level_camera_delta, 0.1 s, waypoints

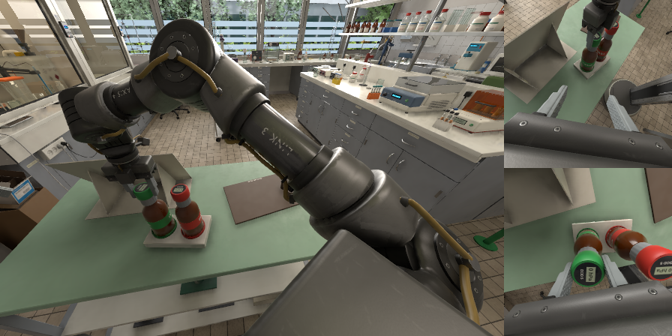R -333 385 361, 0 100 0, 99 0 14, 51. L -529 273 223, 52 77 36, 56 0 -83, 74. Head -39 38. Camera 616, 0 62 78, 100 0 0

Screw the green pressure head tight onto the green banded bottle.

R500502500500545500487 L500500500501499500500 E502500
